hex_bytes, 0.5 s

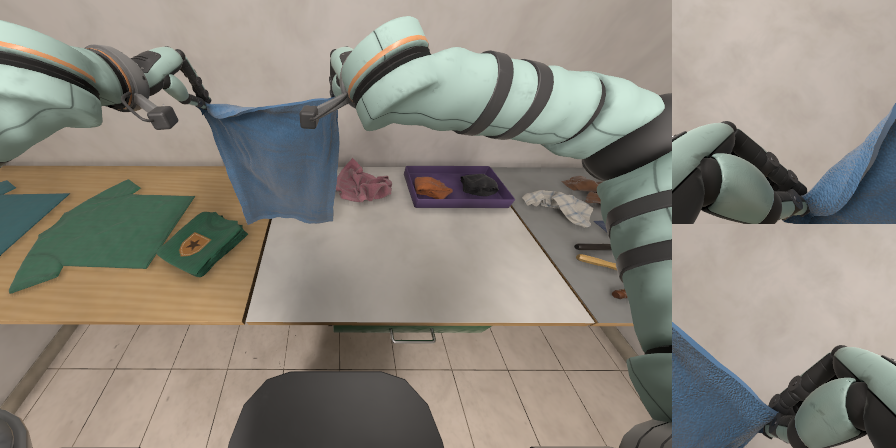R 3 148 417, -12 78 61, -15 -62 77, 0, tips 11 35 104, 18 39 105, 4 40 105. L -228 147 413, 10 78 61, -13 62 -77, 0, tips 13 -32 105, 18 -41 105, 4 -43 106. Base. Head 0 45. Camera 1433, 0 75 66, 100 0 0

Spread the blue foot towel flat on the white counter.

7FC80780D800800800FFF8008008008008008008008008008047F780E8058067FBFFF800800800800800800800800800531A0A7F9800800
